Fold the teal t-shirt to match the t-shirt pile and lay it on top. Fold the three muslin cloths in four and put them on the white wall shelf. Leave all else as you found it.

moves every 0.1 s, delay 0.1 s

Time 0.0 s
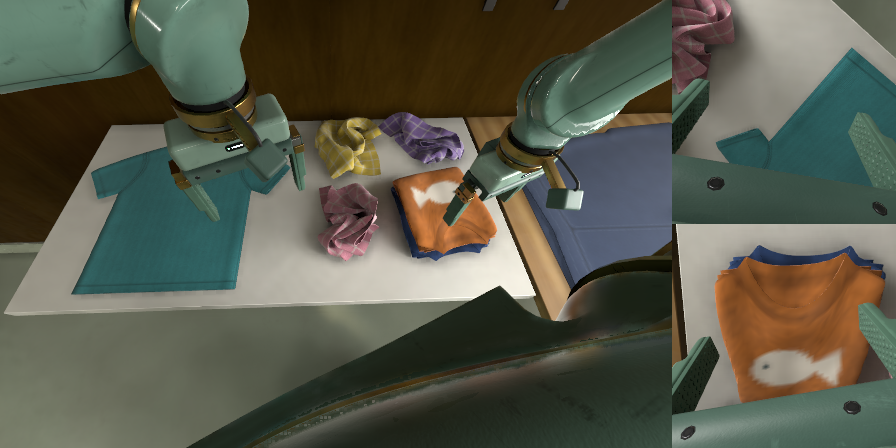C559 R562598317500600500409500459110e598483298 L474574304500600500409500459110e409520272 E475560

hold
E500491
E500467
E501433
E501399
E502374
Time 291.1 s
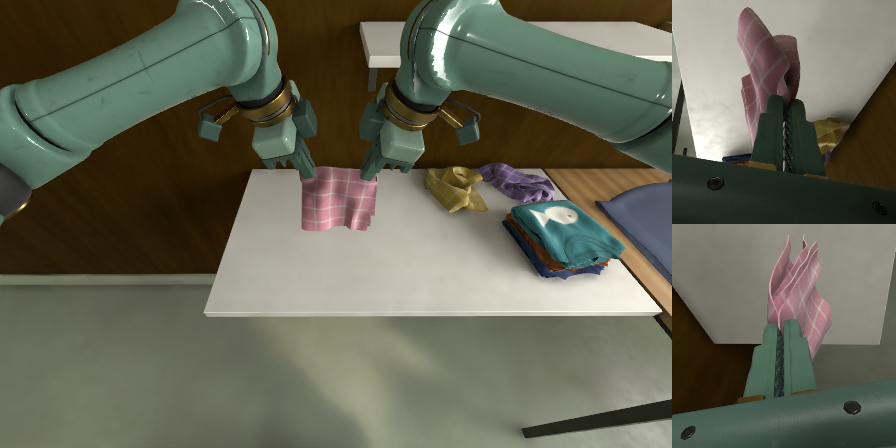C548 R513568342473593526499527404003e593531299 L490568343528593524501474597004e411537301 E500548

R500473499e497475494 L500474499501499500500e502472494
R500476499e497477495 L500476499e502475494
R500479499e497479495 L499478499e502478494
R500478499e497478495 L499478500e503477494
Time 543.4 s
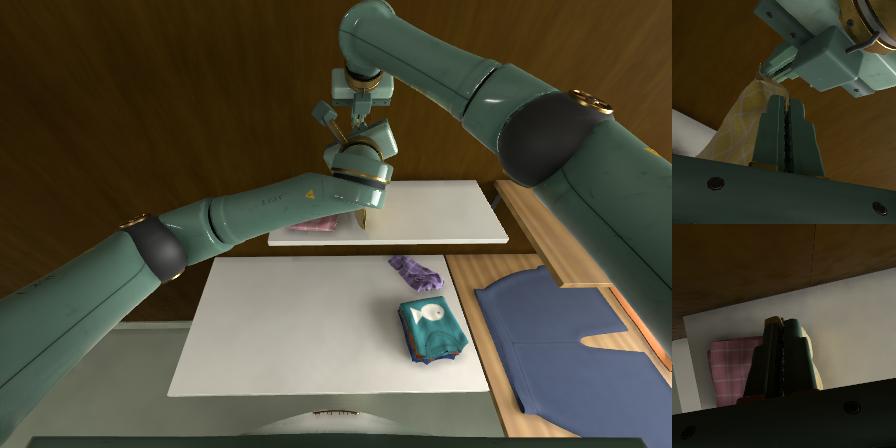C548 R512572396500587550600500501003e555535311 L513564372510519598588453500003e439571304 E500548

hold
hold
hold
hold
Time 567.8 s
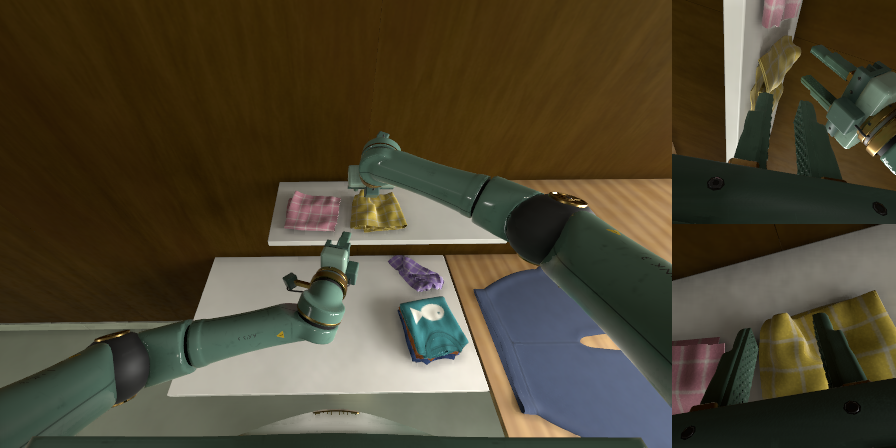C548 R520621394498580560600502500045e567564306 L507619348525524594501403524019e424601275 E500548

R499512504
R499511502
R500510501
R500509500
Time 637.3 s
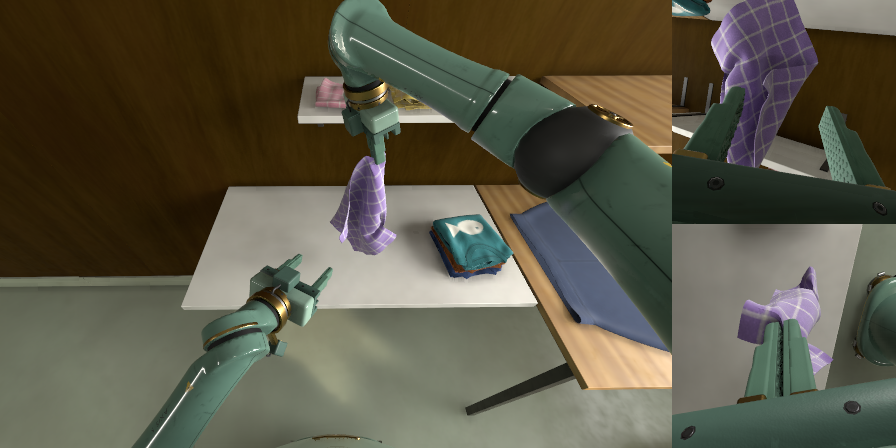C548 R521576363525596511537501407002e560538309 L489613326542538582411500545060e426615225 E500548

L506498503499499499497
L513498507498498498489
L520497512497497496500
L523498515497496495493
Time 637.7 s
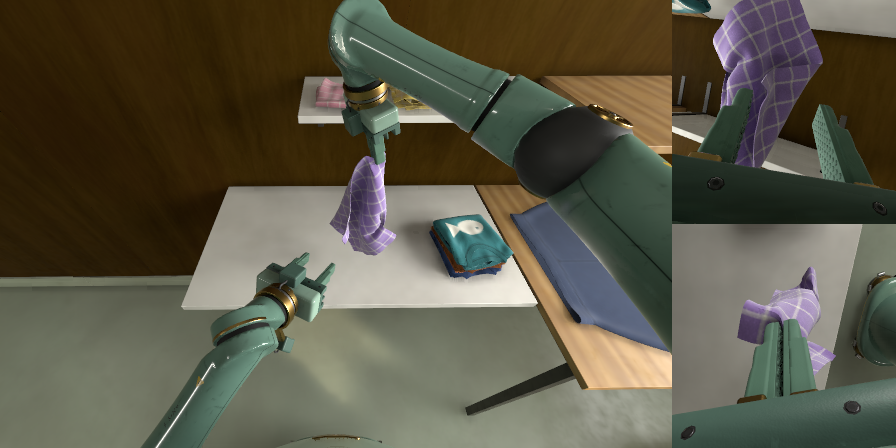C548 R521576363525596511537501407002e560538309 L494612329541539583410504543049e433616228 E500548

L522498516496495495500
L519499515496495495497
L514499515
L511500514499498498500
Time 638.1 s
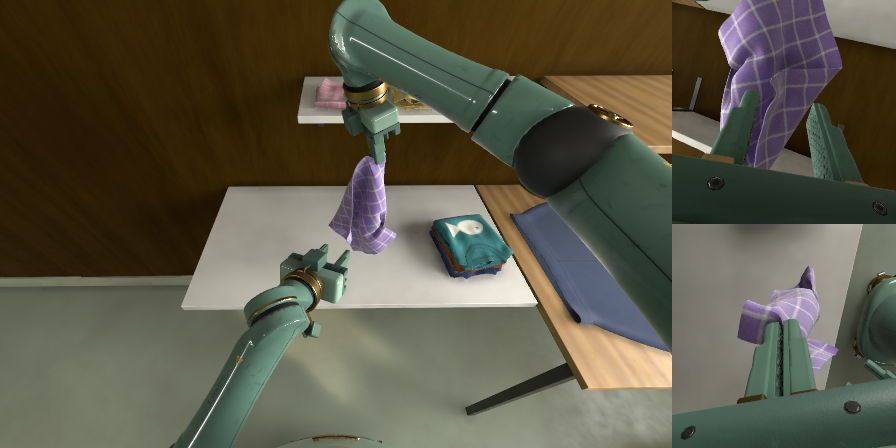C548 R521576363525596511537501407002e560538309 L502612336539540583408512537039e445616233 E500548

L509503514
L508504514
L506506513
L505507512500500500497
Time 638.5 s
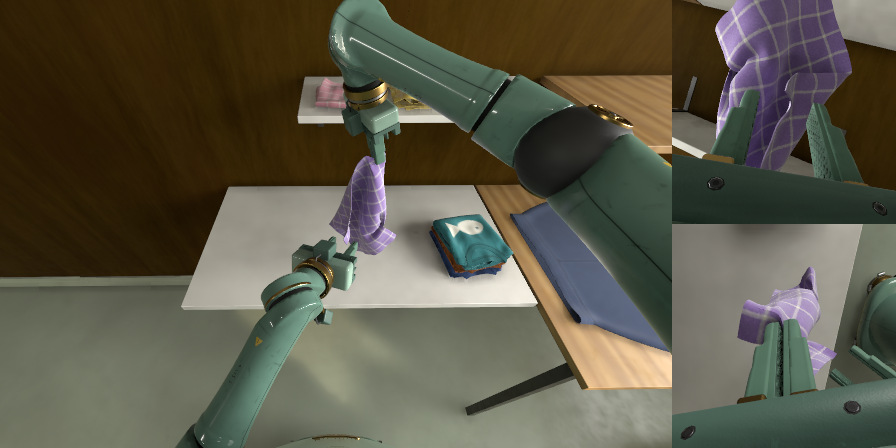C548 R521576363525596511537501407002e560538309 L505614342538540583408512536039e449615238 E500548

L503507509
L501505507
hold
hold
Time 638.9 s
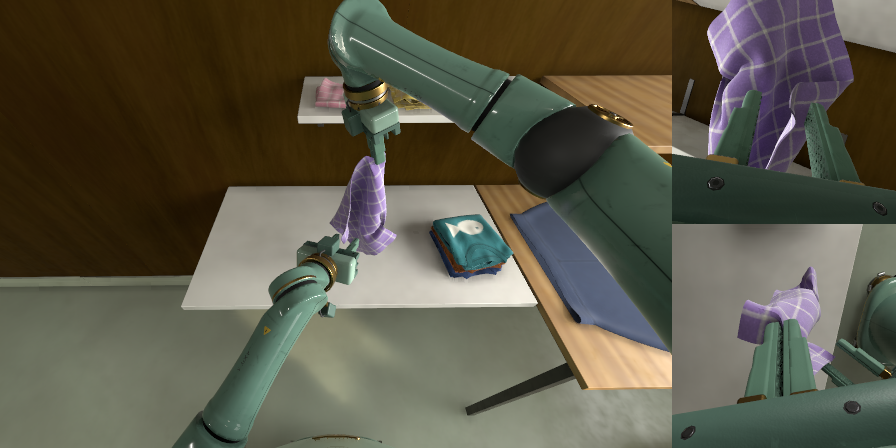C548 R521576363525596511537501407002e560538309 L506616345538540583408513536036e449615240 E500548

hold
hold
hold
hold
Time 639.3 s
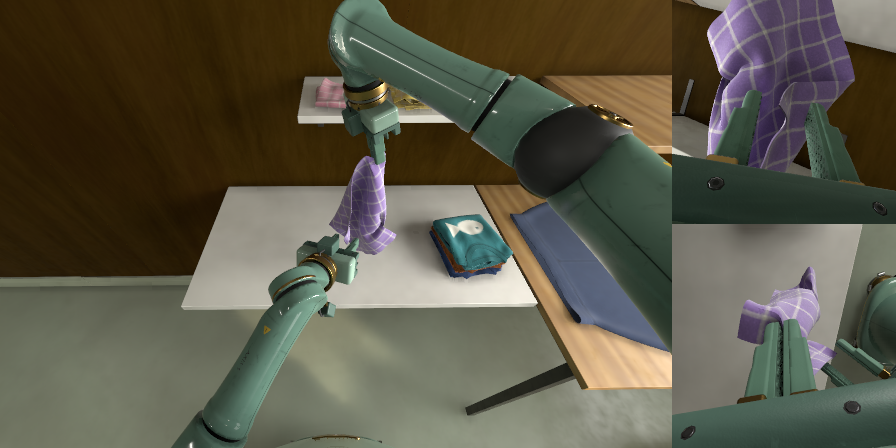C548 R521576363525596511537501407002e560538309 L506616345538540583408513536036e449615240 E500548

hold
L501501502500500500492
L502503504500501500482
L502502503
L501501501500500500500
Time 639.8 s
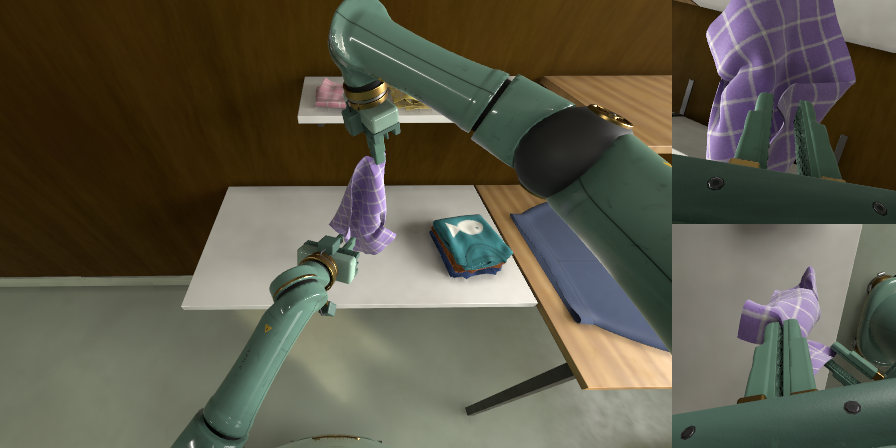C548 R521576363525596511537501407002e560538309 L506617346539540583408513537018e449615242 E500548

hold
L500499499500500500492
hold
hold
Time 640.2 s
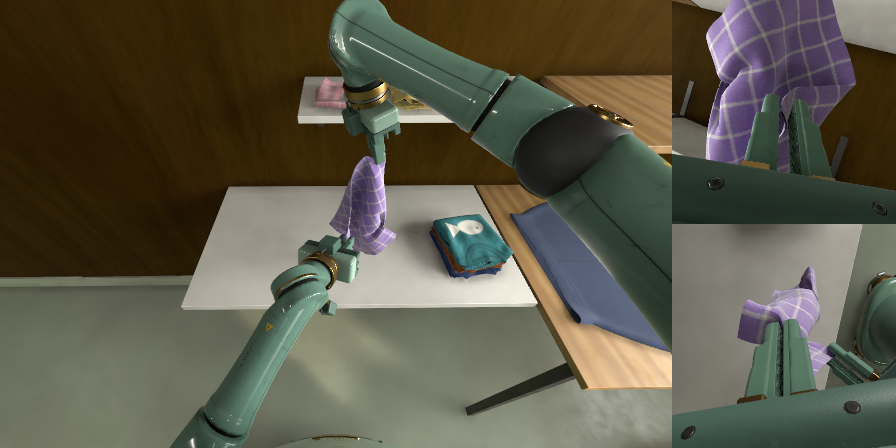C548 R521576363525596511537501407002e560538309 L507617346538540583408513537009e449615242 E500548

hold
hold
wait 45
L500500500500500500495
L500500500500500500495
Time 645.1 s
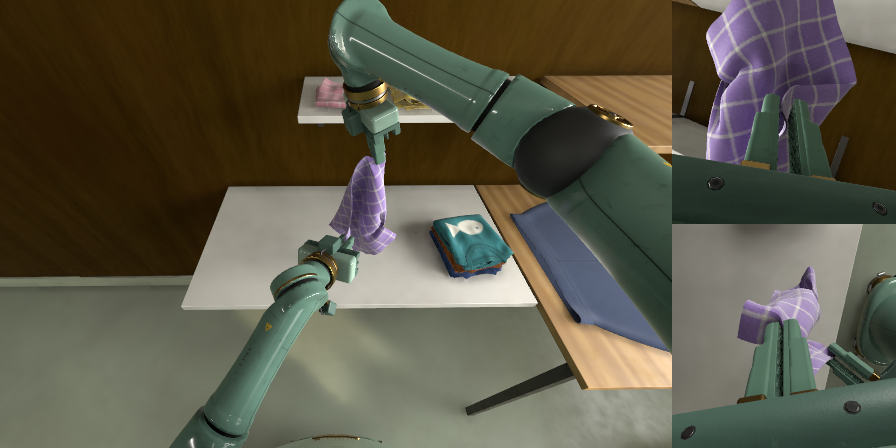C548 R521576363525596511537501407002e560538309 L507617346539540583408513537009e449615242 E500548

hold
hold
hold
hold
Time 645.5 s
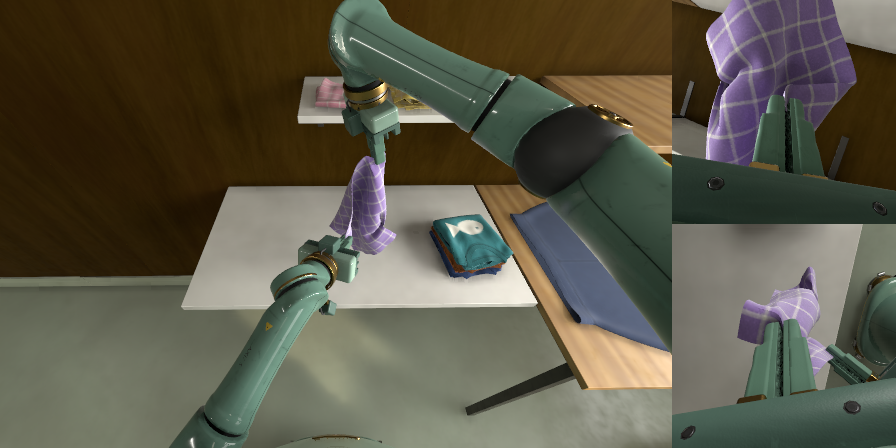C548 R521576363525596511537501407002e560538309 L507617347539540583408513537002e449615242 E500548

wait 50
R501500499500501500500 L497498500500502503500
R502501499500502501500 L494497501500504506500
R503503498499503501500 L491495503501506509500
R504504497499504501500 L489494504501508512500
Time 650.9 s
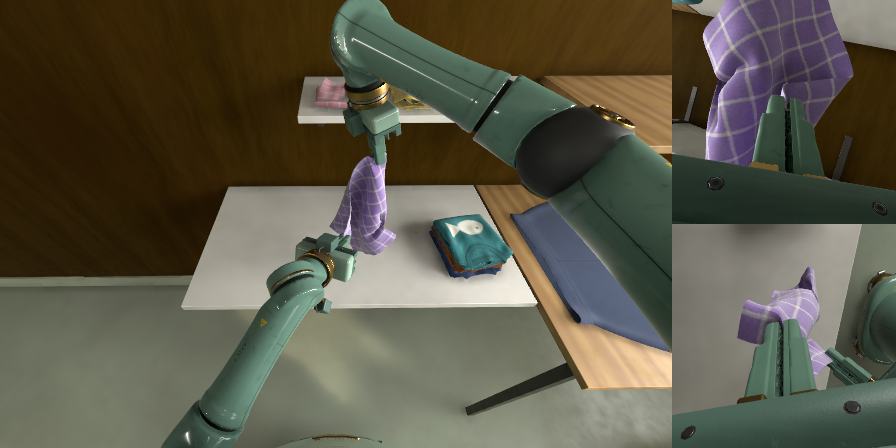C548 R522577363525596510535501406002e561538309 L505616347539543581409506541002e445615245 E500548

R505504497499505502500 L488492504500510514500
R505504497499505502500 L488491503500510514500
R506504497499505502500 L488491504500510513500
R505504497499505502500 L489491504500509513500
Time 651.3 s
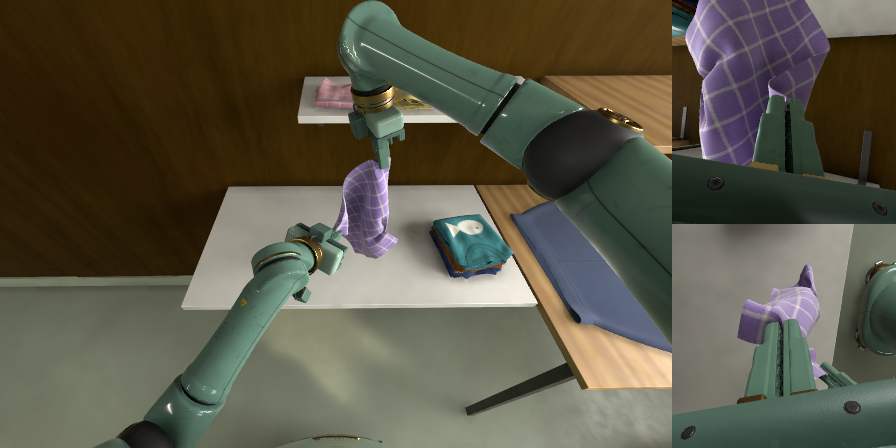C548 R524579362523597507529500404002e564539309 L500613349541550576416488554002e437613253 E500548

R505504497499505502500 L489491504500509514500e483492523
R505504497499504502500 L489490504501510514500
R505504497501504502500 L489489504501510514500
R504504496502504502500 L490489504500509514500
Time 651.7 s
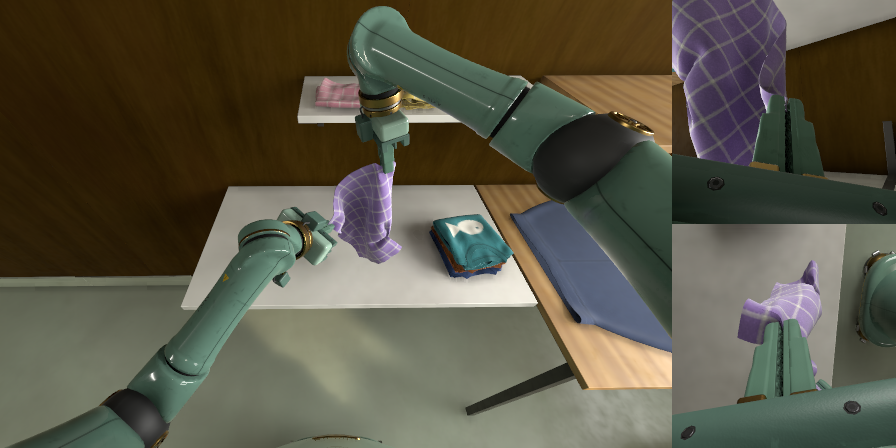C548 R526580361520598505523501403002e567540309 L495609350540558571429472564002e431609262 E500548

R505504496504504502500 L491489503500509513500
R505504497504505502500 L490488504500510513500
R505504497505505502500 L490488504500510513500
R504504497505504502500 L490488504500509514500
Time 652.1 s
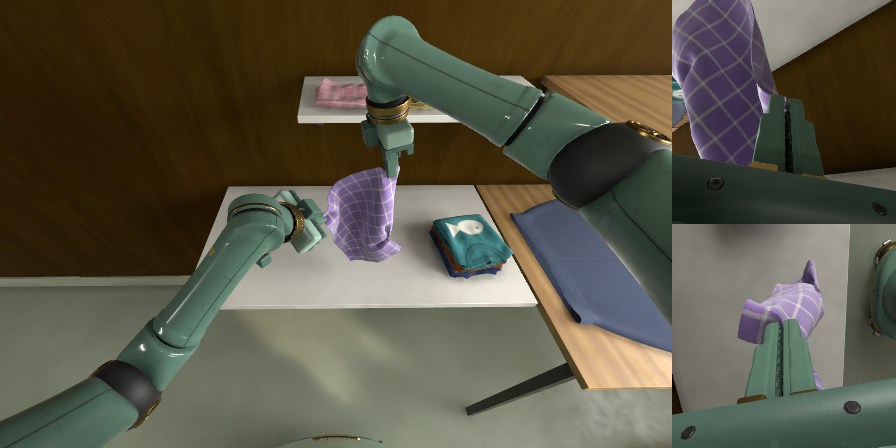C548 R528582360518598510516507402002e573542308 L491604352538565566445459573002e427604271 E500548

R504504497505504502500 L491487504500509514500
R505504497504504502500 L491486504500509514500
R505504497504504502500 L491486504500510514500
R504504497505504502500 L492485504501510513500
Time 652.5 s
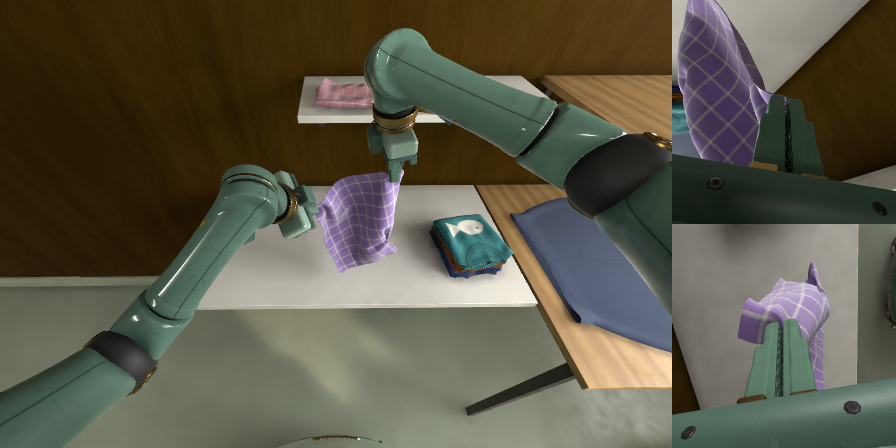C548 R530584359516597516510514402002e578545307 L488599354532572561465449579002e425598279 E500548

R504504497505504501500 L492485503501509513500
R504504496505504501500 L492485503500509514500
R504504497505504502500 L492484504500509514500
R504504497504504502500 L493484504500509513500
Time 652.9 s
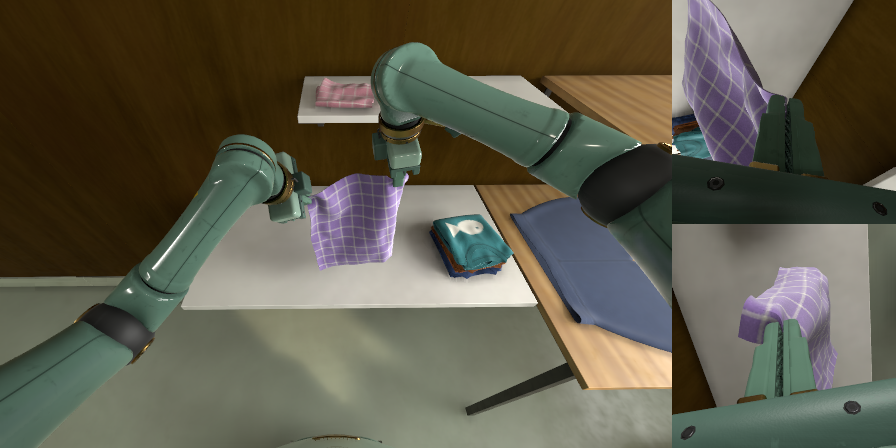C548 R532586358515596522504522402002e583547306 L484593355526577558486444581002e424591286 E500548

R504504497503504502500 L494486503500508511500
R503503498503503501500 L495490502500506508500
L497494501
hold
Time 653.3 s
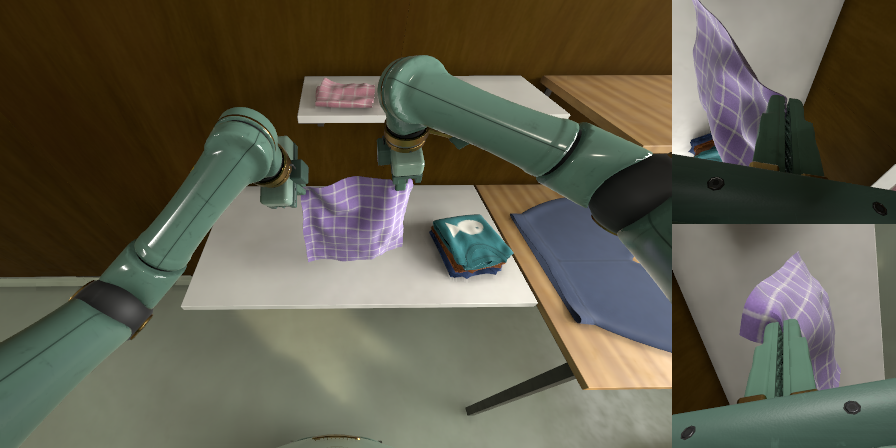C548 R533587357514596525500526403002e585548305 L482589356521580556500443582002e423587290 E500548

hold
hold
hold
hold
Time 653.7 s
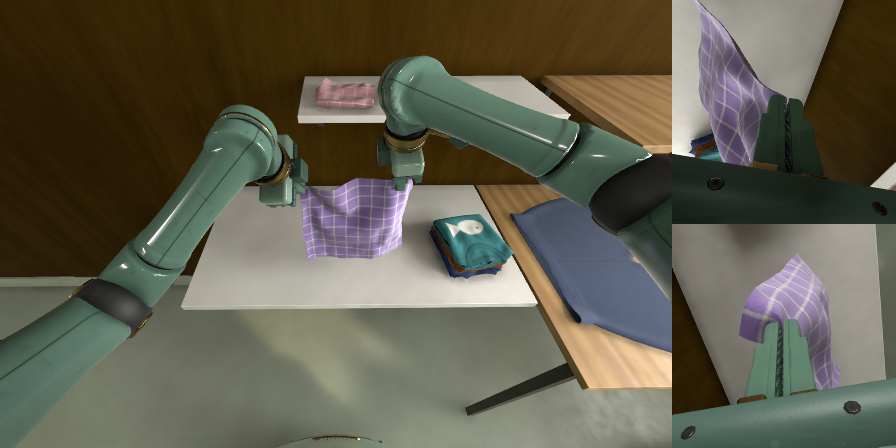C548 R533587357514596525500525403002e585548305 L482588356521580556500443582002e423587290 E500548

hold
hold
hold
hold
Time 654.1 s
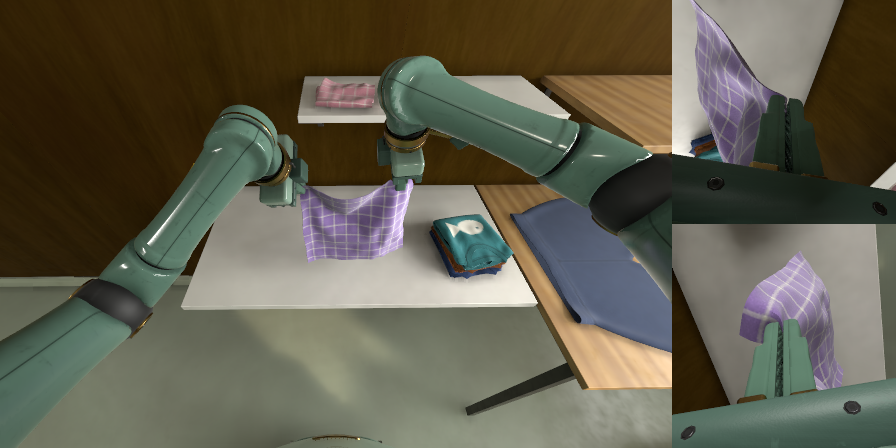C548 R533587357514596525500525403002e585548305 L482589356521580556500443582002e424587290 E500548

hold
hold
hold
hold
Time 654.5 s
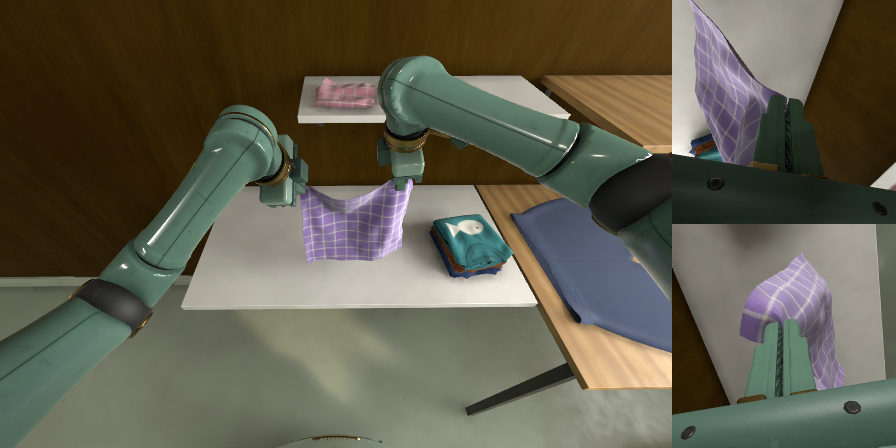C548 R533587357514596525500525403002e585548305 L482589356521580556500443582002e424587290 E500548

hold
hold
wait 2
R500501507503500500500 L498501508501500501500
R500503516505500499500e494510500 L497502517502500501500
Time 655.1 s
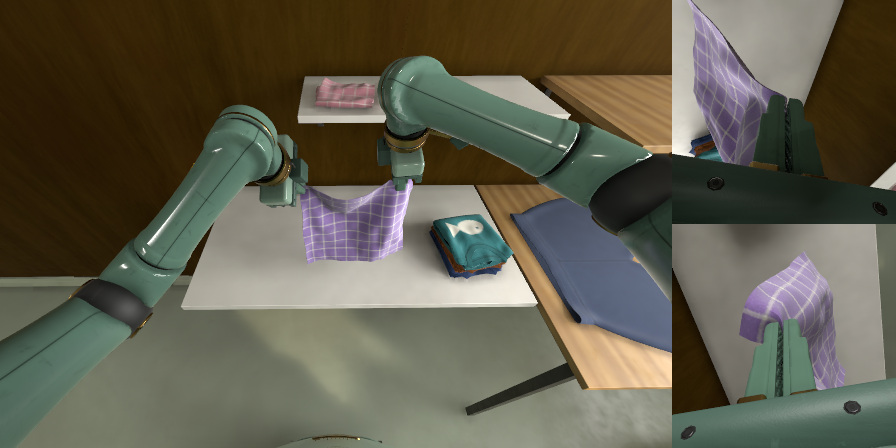C548 R533587357514596525500526403002e585549305 L482589356521580556500443582002e424586290 E500548

R499506525508500499500 L495505527503500501500
R499508531511501499500 L493507532504499501500
R499510531513501499500 L493509531504499502500
R499512526513500499500 L495509527504499502500
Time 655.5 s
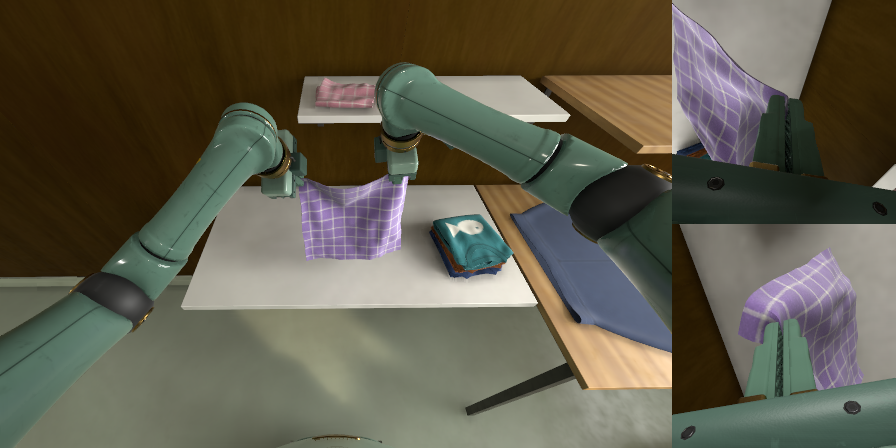C548 R533590368516592536499537407002e580554305 L480591368519578559500439580002e424584292 E500548

R499513520512500499500 L497511520504499501500
R500514515510500499500 L499513515504499500500
R500515511507500499500 L499516511504500500500
R500518508504500500500 L500518508
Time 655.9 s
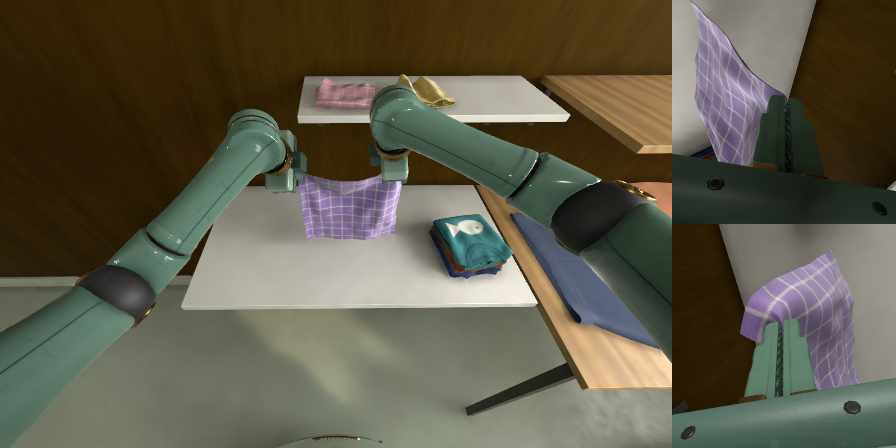C548 R532596376518585549500550413002e579559304 L479596376517575563500436577002e425584292 E500548

R500520505503500500500 L500520505503500500500
R500522503 L500521502503500500500
R500522498503500500500 L500523498503500500500
R499523494504499500500 L500524494503500500500
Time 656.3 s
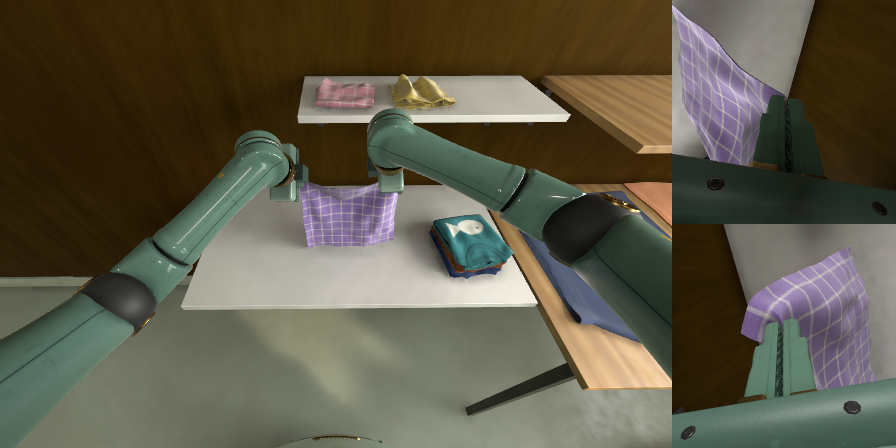C548 R532605379518584552500553415002e578564303 L479605378518573566500433574002e424588289 E500548

R500525489504499500500 L500525489504500500500
R501527484503500500500 L500526484504500500500
R500527480503500501500 L500528480504500500500
R499527477504500501500 L500528478503500500500
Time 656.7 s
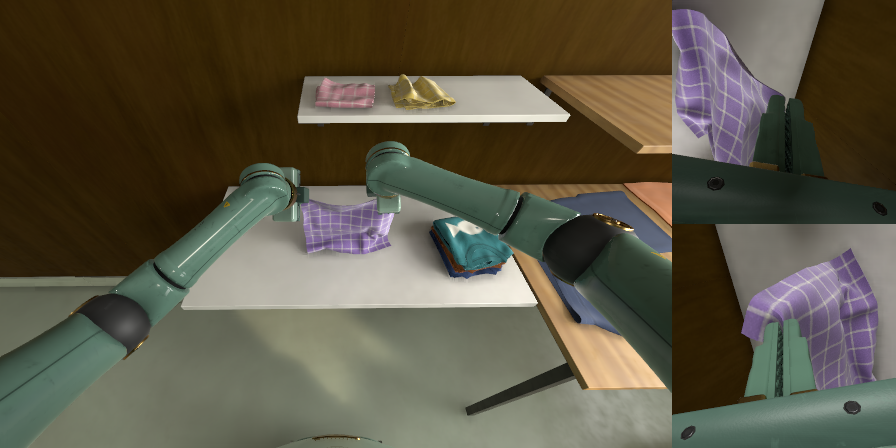C548 R532615374518581556500557418002e582570299 L479616374517570570500429571002e421594282 E500548

R500527476504500500500 L500527477503500500500
R500527477503500500500 L500527477504501500500
R500527478504500500500 L499527477505500500500
R500526479505500500500 L500526478505500500500
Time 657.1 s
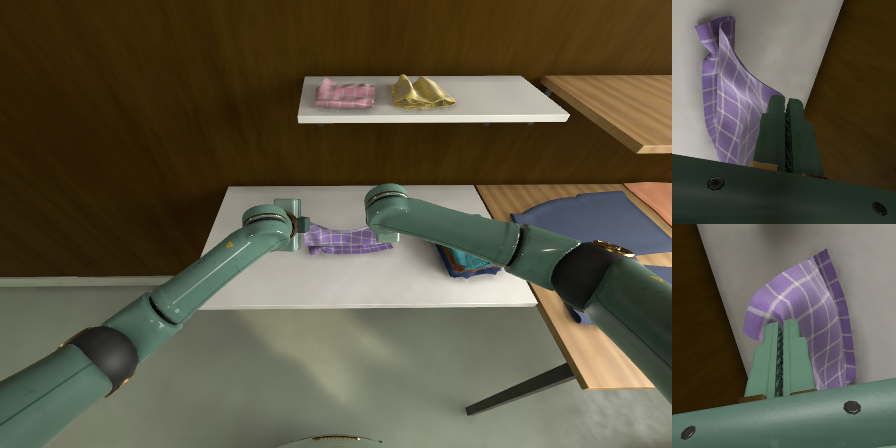C548 R532627364517578560500561421002e586578294 L479627365518566573500426567002e418600273 E500548

R500526478505500500500 L501525478505500500500
R500525478506500500500 L500525478506500500500
R500525478506500500500 L500525478506500500500
R500525477506500500500e503513488 L500525477506500500500
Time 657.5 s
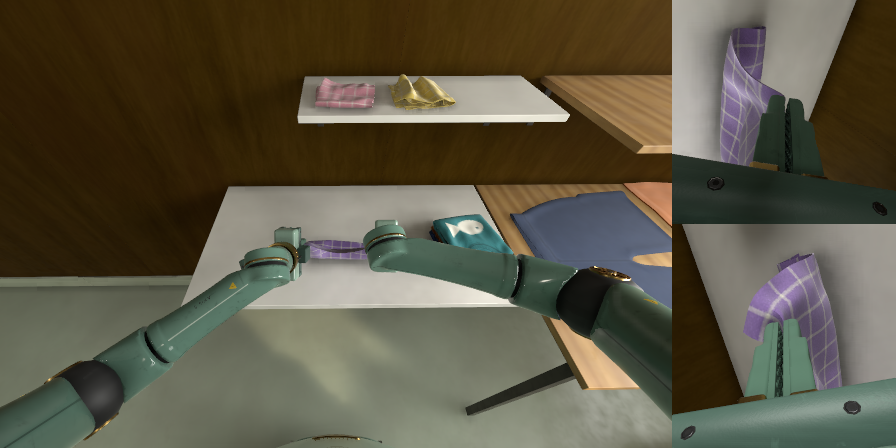C548 R532638356517573566500567426002e588585288 L479638356517560578500421561002e416605262 E500548

R500524477506500500500 L500524477506500500500
R500523478506500500500 L500523478506500500500
R500521478506500500500 L500521479506500500500
R500519479506500500500 L500520480507500500500
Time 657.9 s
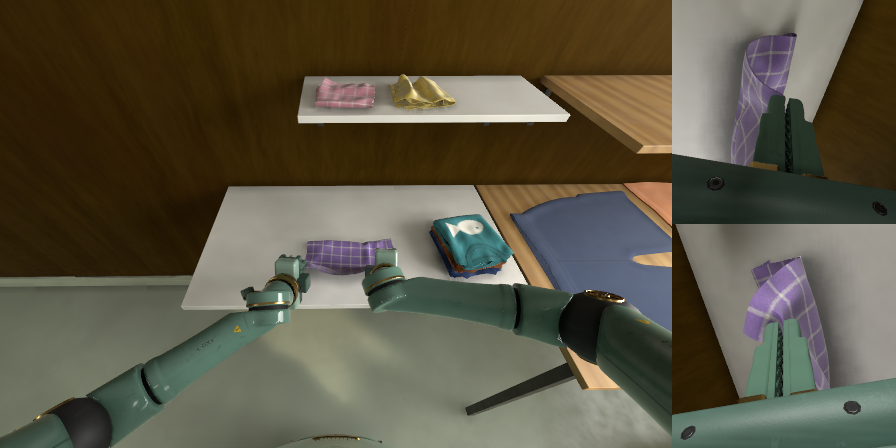C548 R532648347517567572500574432002e588590282 L479648347517553583500416554002e416609252 E500548

R500517480507500500500 L500518481508500500500
R499516481508500500500 L500517482508500500500
R499515481509500500500 L500516482508500500500
R500515481509500500500 L500515483509500500500
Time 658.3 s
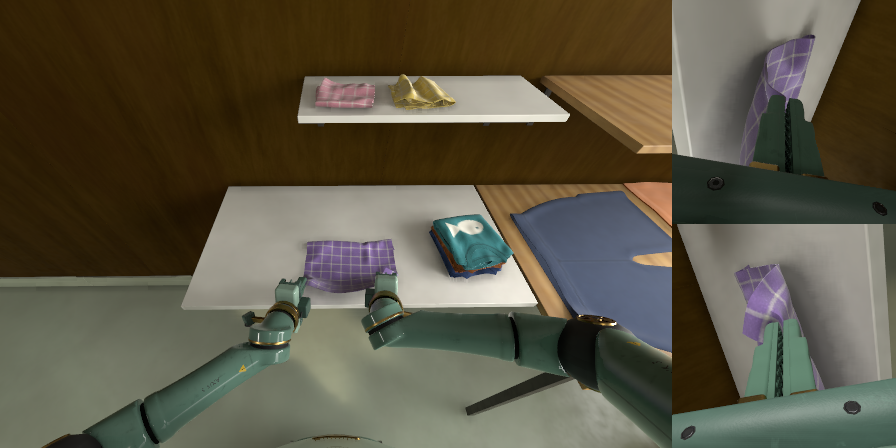C548 R532655339517559579499580440002e587596276 L479655339517544588500411545002e418612243 E500548

R500513482509500500500 L500514484509501501500
R500512482509500499500 L501513484509501501500
R500511483509500500500e494509489 L500513485509500500500
R500511483508500500500 L500511486509500500500
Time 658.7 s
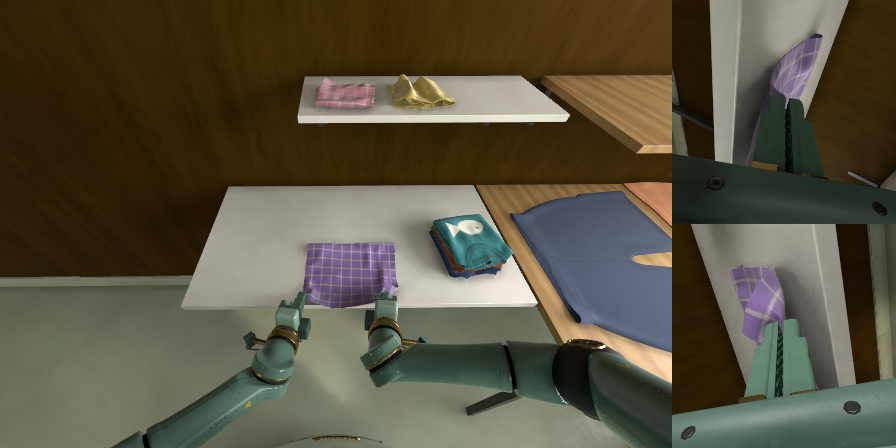C548 R532661331518548586500587451002e585601270 L479662332517533593500406534002e421614236 E500548

R500508487507500500500 L500508489508500500500
R500505490505500500500 L500505492506500500500
R500502495503500500500 L500502496
hold
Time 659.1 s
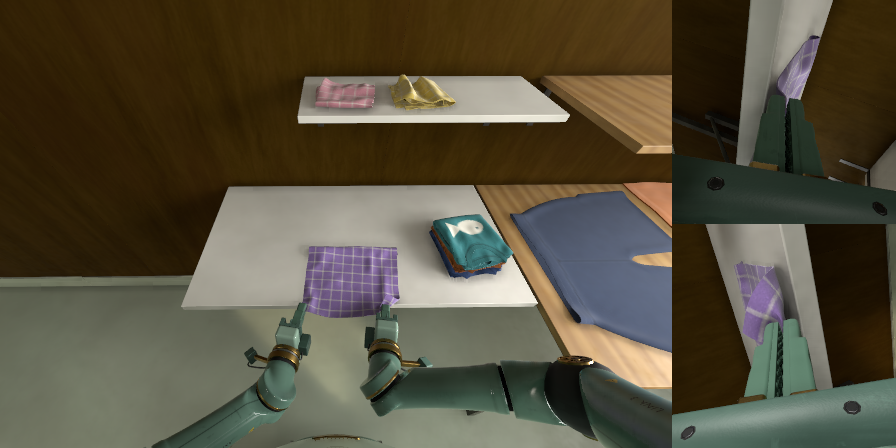C548 R532664326518540590500591459002e584604267 L479665328517524596500403524002e423614235 E500548

hold
hold
R501500502 L500500501
R501500504 L500500502
R501501506 L500500504
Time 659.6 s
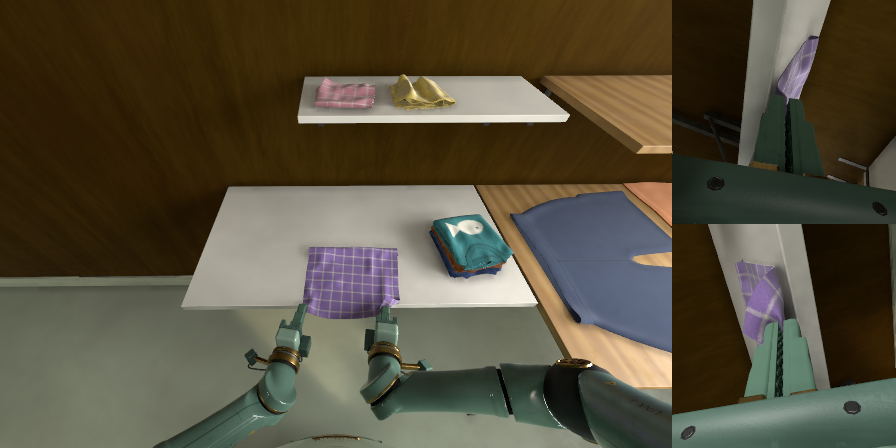C548 R532664327518540590500591460002e583604267 L479665329517524596500403524002e423614236 E500548

R501502508 L500500506
R501502508 L500500507
R500501508 L500500506
R500501507 L500500505
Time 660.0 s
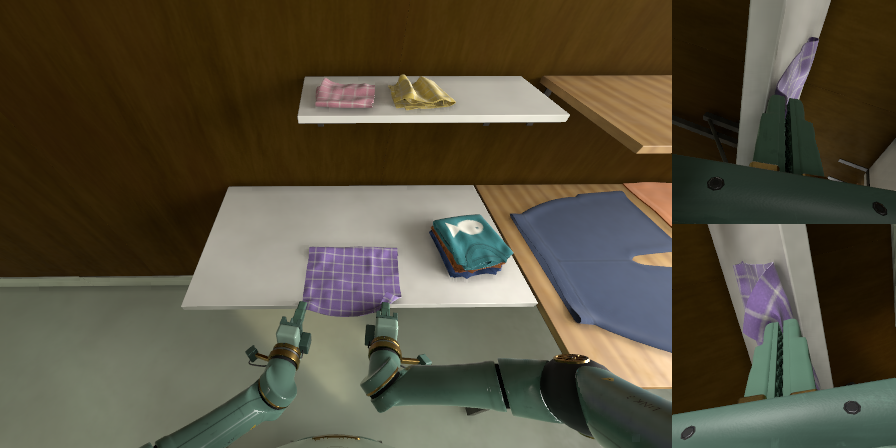C548 R533665330518540590500591460002e582603269 L479665331517524596500403524002e424614238 E500548

R500501505 L500501503
hold
L500500500
hold
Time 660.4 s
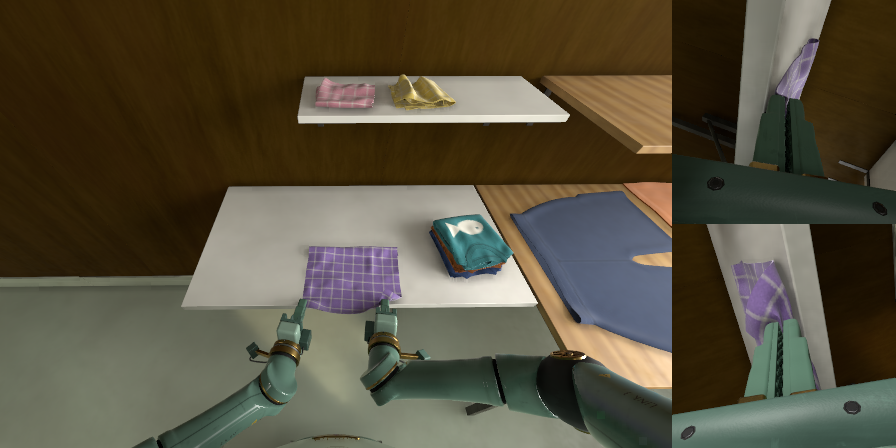C548 R533665332518540590500591460002e582603269 L479666332517524596500403524002e424614238 E500548

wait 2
R500498500500500500511
R500496500500500500516
R500497497
R500498494500500500503
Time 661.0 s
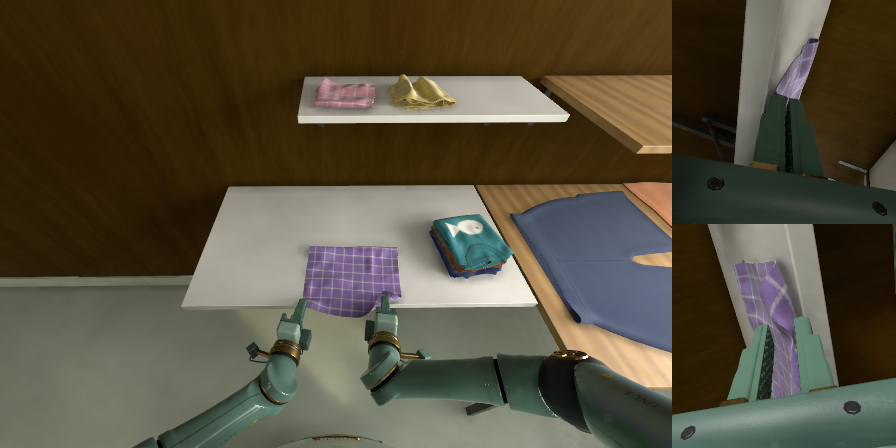C548 R533664331518540590500591459018e583603269 L479666332517524596500403524002e424614238 E500548

R501499488
R502499484501500500503
R502500483501499500500
R503500485502498500503
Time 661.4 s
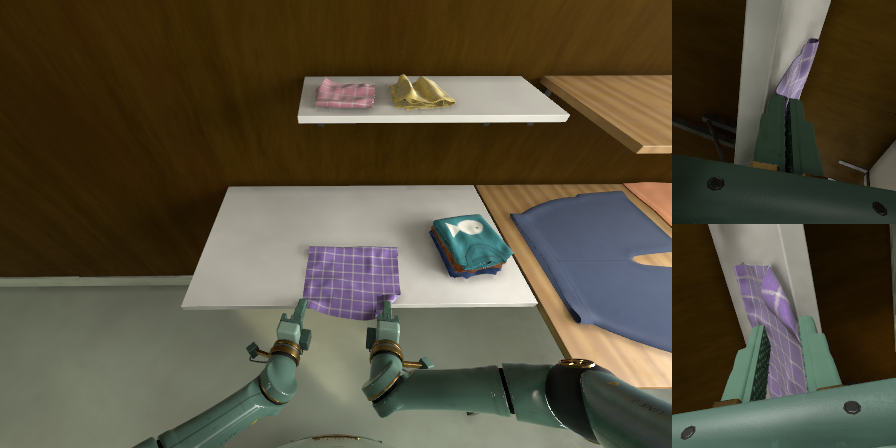C548 R533664326517539590500592460024e585604266 L479666332517524596500403524002e424614238 E500548

R503501486505495501500e508500496
R504501487509492502500e508499497
R505503489511491503500
R506505489510491503505
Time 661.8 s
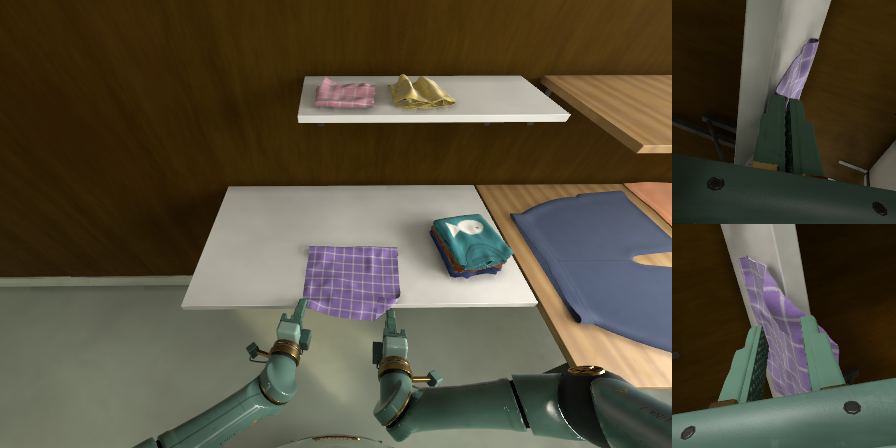C548 R535665320507530595501595470027e588604264 L479665332517524596500403524002e424614238 E500548

R506506492510490502500
R508506495510490502500
R509507497510491502500
R509508499509492502504
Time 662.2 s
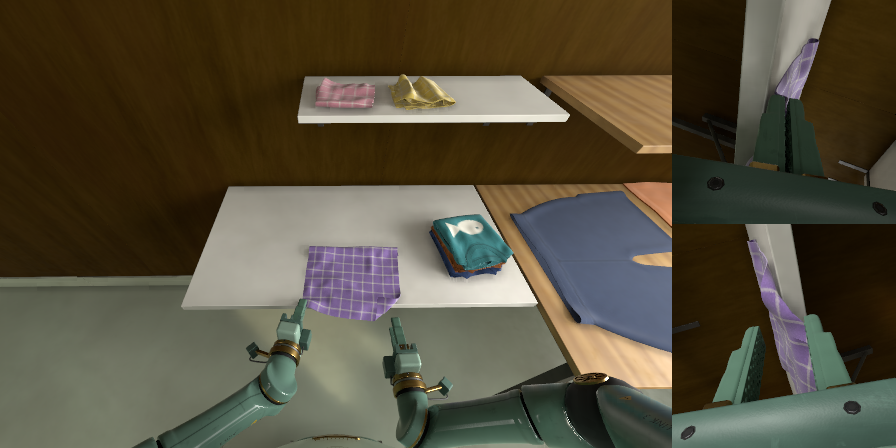C548 R538667318494515599501599485032e589604262 L479665332517524596500403524002e424614238 E500548

R507507500507493502500
R505505501505495501500
R503503500
R501501500501499500500
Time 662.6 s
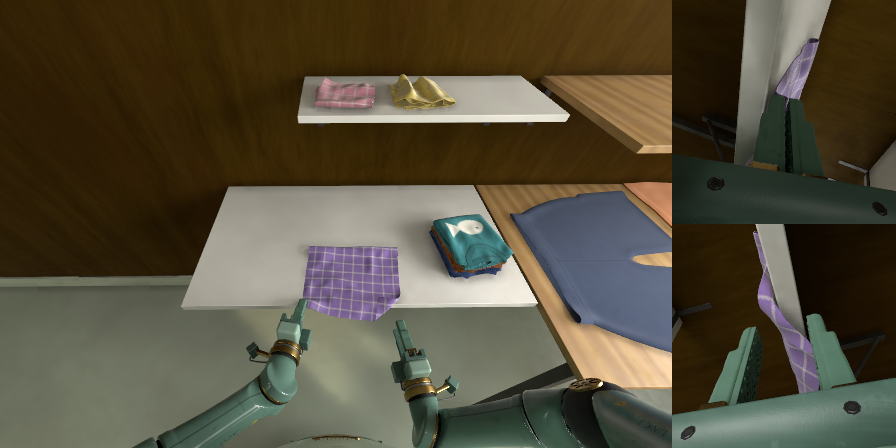C548 R540670318486507599500600493036e588605261 L479665332517524596500403524002e424614238 E500548

hold
hold
R501498499 L501495502499500500500
R503496497500501500500 L502489505498500500500
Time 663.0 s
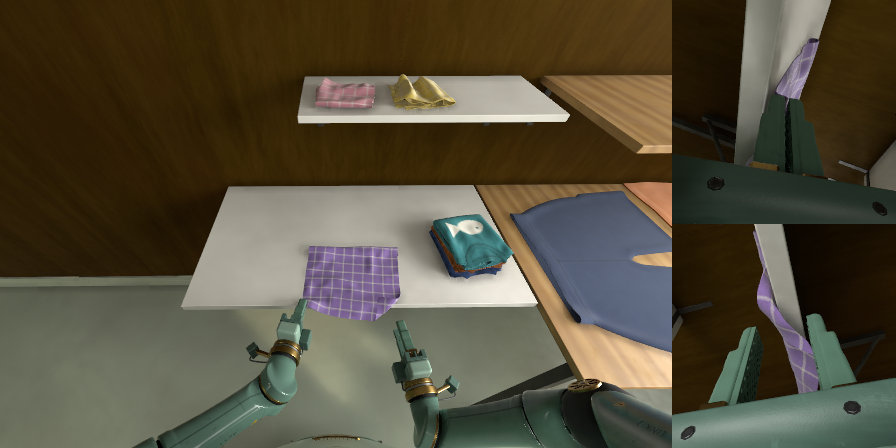C548 R540670318486507599500600493036e588605261 L479665332517524596500403524002e424614238 E500548

R504494496 L503483508497500500500
R505492494500500500503 L503478510496500500500
R505491495 L504476510495500500500
R504491495 L504475511495500500500
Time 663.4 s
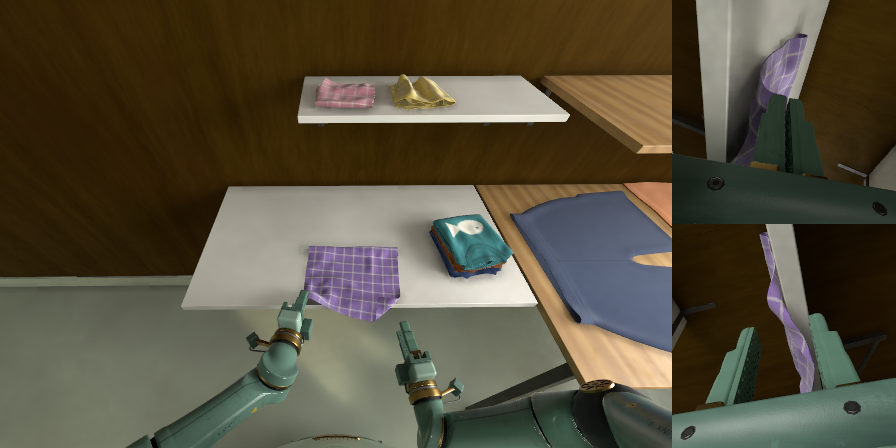C548 R542667316486507599500600493039e592604260 L480657336517530594500405530002e422614238 E500548

R503491496 L504475511496500500500
R503490497 L504475511496500500500
R502490498499500503500 L504475510495500500500
R500490499497500506503e509493505 L505474510495501500500
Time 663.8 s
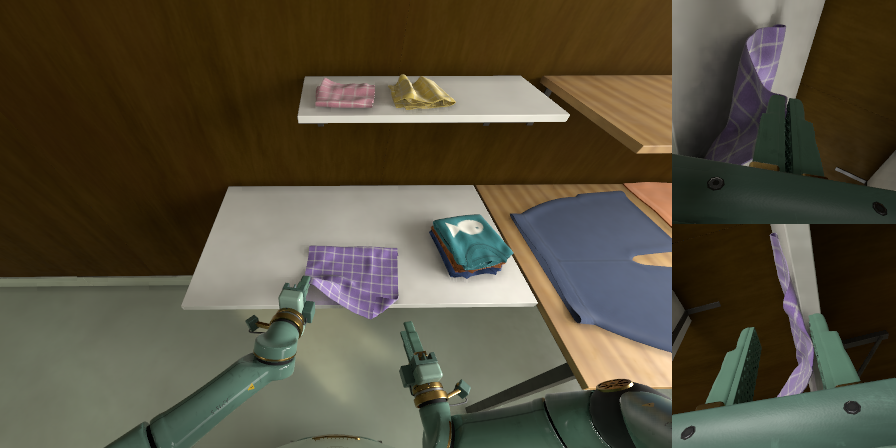C548 R543663315486508599499600492039e596602260 L482646341517536592500407536002e421613241 E500548

R500490500495500509500e511491506 L505474509495502500500
R499489501493500512500e513489506 L505474510495503500500
R499489501492500514500 L505474510495503501500
R499489501492499514503 L506474509495503501500
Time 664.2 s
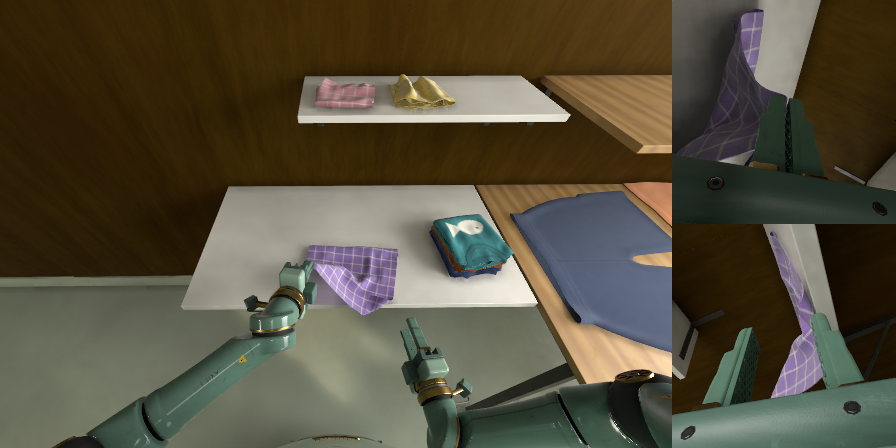C548 R543659315484515598483597483042e601597262 L484636344521542588502410543002e419611248 E500548

R499489501492499514500 L507474509495503501500
R498489501492499514500 L506473509496503500500
R497489502492500514500 L506473509496503500500
R497488502492500514503 L506474509495503501500
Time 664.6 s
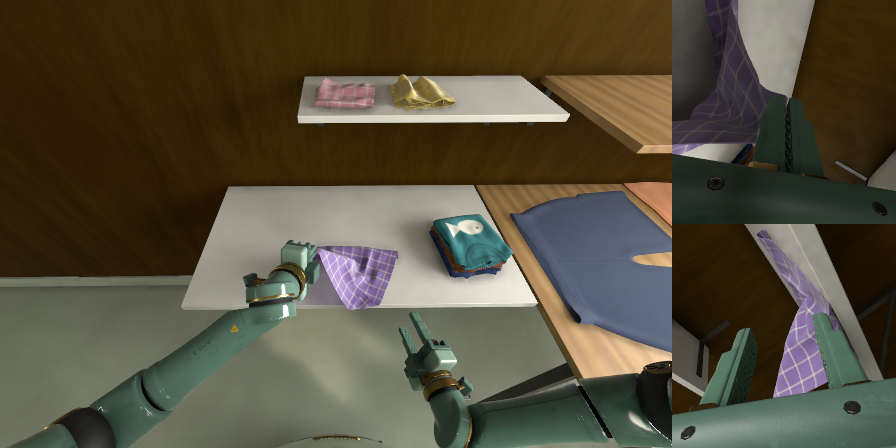C548 R542654315479522595464589471045e607592263 L487625348524548584505413548002e419609256 E500548

R498488503492499514500 L506473508495503501500
R498488503491499514500e512485506 L505473508495503501500
R497488503491499514500e511485506 L504474507495503501500
R497488502492500514503e510486504 L503474507495503501500
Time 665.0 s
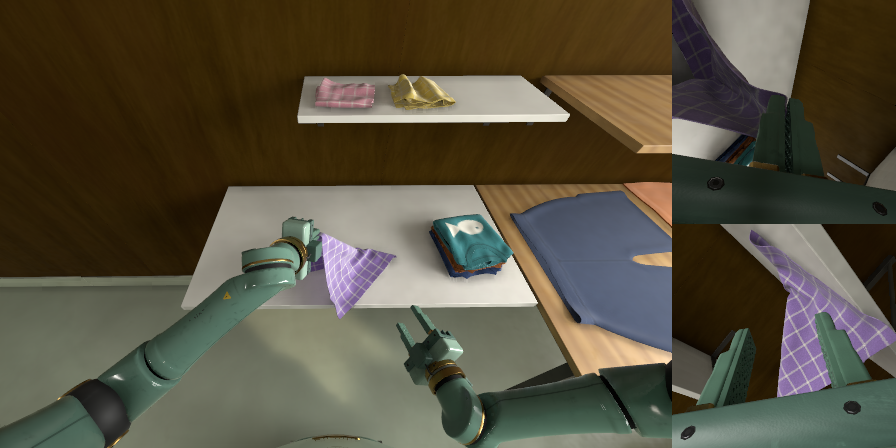C548 R541649317473529592448575461048e612586265 L489614351527554579509416554002e421606264 E500548

R497487502492500514500 L502473506496503500500
R497487503492499514500 L502473506497503501500
R496487504492499514500 L502474506497503501500
R496487504492499514503 L503475506497503501500
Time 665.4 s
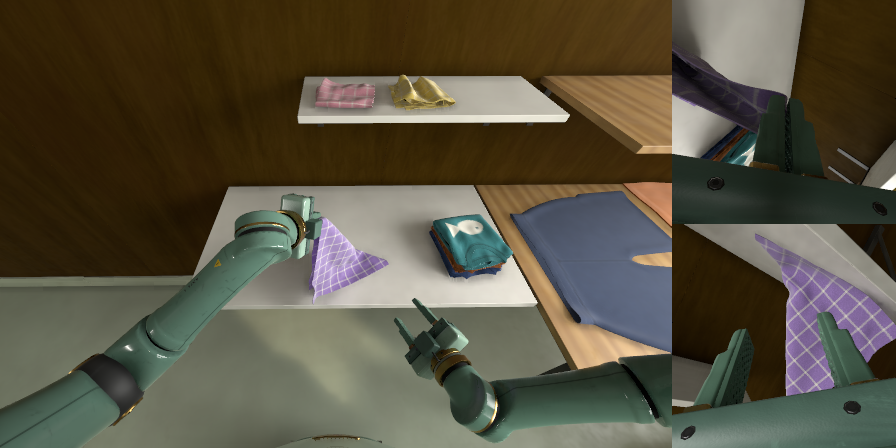C548 R540644318466534588434558452051e616581266 L490603354530559575513419558002e423603271 E500548

R495486504492499514500 L502474505498502501500
R495485505492499514500 L501474505498502502500
R495486506492500514500 L501474505498503502500
R494486506492500514503e506488504 L501475505497503501500
